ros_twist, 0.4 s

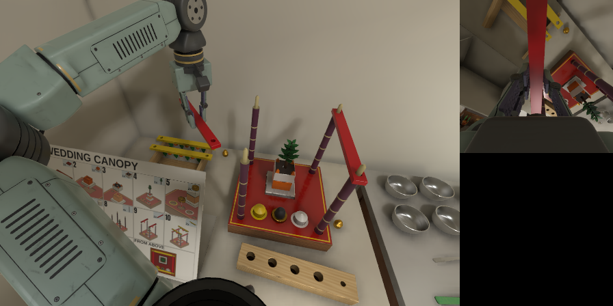R 705 -46 1033, 0 1 -100, 23 -97 -1, 23. Base. Head -14 44. Camera 235 -20 1346, 69 -18 -70, -25 -97 0

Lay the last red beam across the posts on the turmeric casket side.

twist: {linear: {x: -0.100, y: -0.091, z: 0.126}, angular: {x: -0.02, y: 0.01, z: -0.79}}
gripper: {position: 0.015}
cmd_vel: {linear: {x: 0.000, y: 0.000}, angular: {z: 0.000}}
head: {pan: 0.00, tilt: 0.00}
